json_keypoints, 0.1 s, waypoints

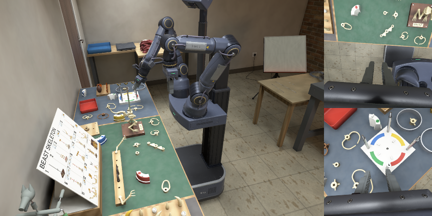R 389 -253 145, 40 -30 -87, -60 -80 0, 35. L 279 369 391, 0 0 -100, -1 -100 0, 18. Base. Camera 515 1275 849, -18 -84 -51, -97 23 -5
{"right": {"points": [341.1, -216.9, 249.0, 405.7, -230.9, 145.1, 372.6, -274.8, 145.0]}, "left": {"points": [278.9, 369.3, 511.3, 278.9, 350.5, 391.3, 279.3, 388.2, 391.3]}, "base": [0.0, 0.0, 0.000]}

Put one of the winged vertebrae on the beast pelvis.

{"right": {"points": [338.4, -315.8, 276.9, 397.9, -312.4, 169.2, 375.8, -362.8, 169.5]}, "left": {"points": [278.7, 368.5, 511.5, 278.6, 350.2, 391.5, 279.0, 387.9, 391.6]}, "base": [-0.1, 0.1, 0.000]}
